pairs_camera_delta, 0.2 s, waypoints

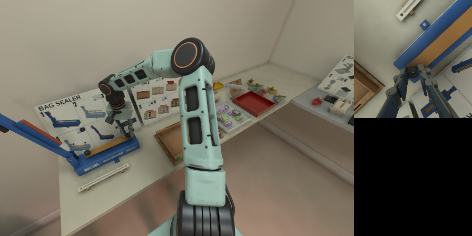R -256 78 751, 0 73 68, -100 4 -5, 25. Base. Camera 673, 0 -74 -68

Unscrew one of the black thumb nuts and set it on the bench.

position x=+0 y=+0 z=+0 grip=+9 | base forward=+0 left=+0 turn_left=+0.0
